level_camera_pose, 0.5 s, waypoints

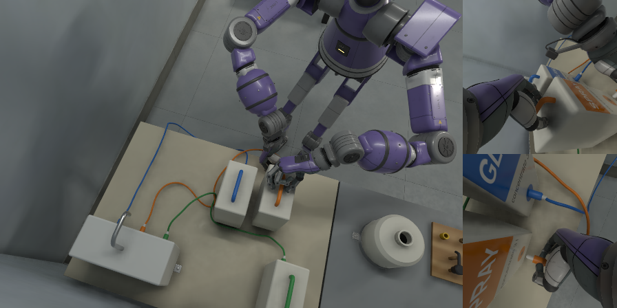R 235 1020 382, 64 54 -55, -56 82 15, 3, tips 18 34 106, 18 58 108, 6 45 63, -10 43 56. L 194 844 277, -23 84 -49, 96 11 -27, 30, tips 14 -25 124, 24 -70 125, 6 -69 125, -10 -40 66. Base. Camera 1840, 5 91 41, 100 -5 0
R559755346564554445444582515003t500500500i500500500m500500500r500500500 L549711319477584451596511473030t500500500i500500500m500500500r500500500 B500500500

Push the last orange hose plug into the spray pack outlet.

R557755342563554445445582516000t503519490i505480486 L549713319477584451596511474034t509503501
